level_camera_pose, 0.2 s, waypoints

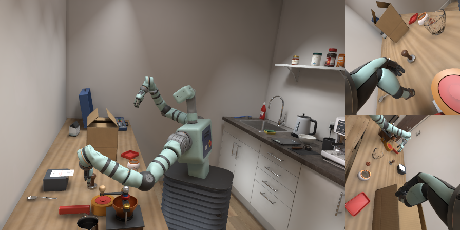R -221 345 1761, -19 98 9, -42 0 -91, 0, tips 8 38 101, 18 39 105, 2 43 106. L -353 607 1101, 0 100 1, 38 1 -92, 48, tips 13 -9 104, 18 -70 105, 3 -69 105. Base. Camera 733, 2 21 98, 100 -9 0
R445586690481598509458500409000t500500500i500500500m500500500 L412652525500600501538501408048t500500500i500500500m500500500 B500500500

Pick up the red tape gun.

Rt499499500i499499499m500498498 L412652514500600500531500405048t500501500
